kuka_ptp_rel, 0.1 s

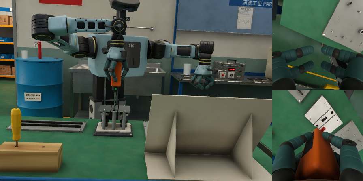R joints 115 50 -95 125 111 -93 -38, 363 -146 250, -1 -1 -100, -38 93 0, 18, tips 18 -18 130, 19 16 130, -19 19 131, -19 -19 130. L joints 82 79 -75 121 -88 97 -48, 397 320 179, 0 0 -100, 0 -100 0, 13, tips 18 14 109, 19 -14 109, -19 -15 109, -19 14 109. Torso joints 739. Base. Camera 1372 -571 415, -87 45 -19, 45 89 5

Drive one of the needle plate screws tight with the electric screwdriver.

R: PTP_REL {A1 0.55, A2 -0.28, A3 0.85, A4 1.95, A5 1.11, A6 0.20, A7 2.35}
R: GRIP(3.3)
R: SET_thumb({thumb_x 0.9, thumb_y 2.8, thumb_z -2.3})
R: SET_index({index_x -2.0, index_y 0.3, index_z 1.8})
L: PTP_REL {A1 -0.01, A2 0.47, A3 0.04, A4 0.44, A5 0.07, A6 -0.13, A7 -0.02}
L: GRIP(12.4)
